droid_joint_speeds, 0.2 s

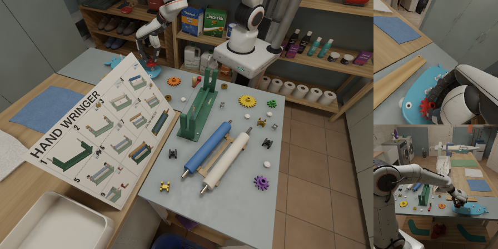R joints 12 7 119 -59 41 72, 580 -193 83, 2 0 -100, 53 -85 1, 10, tips 21 48 177, 35 81 178, 9 79 178, -14 61 79, -31 59 72. Torso joints 465. Base. Camera 984 503 593, -40 -43 -81, -73 68 0

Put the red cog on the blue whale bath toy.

[0.00, 0.03, 0.02, -0.04, -0.04, 0.08, 1.00, 0.000, 0.000, 0.000, 0.000, 0.000, 0.000, 0.000, 0.000, 0.000, 0.000, 0.000, 0.000, 0.000, 0.000, 0.000, 0.000, 0.000, 0.000, 0.00]
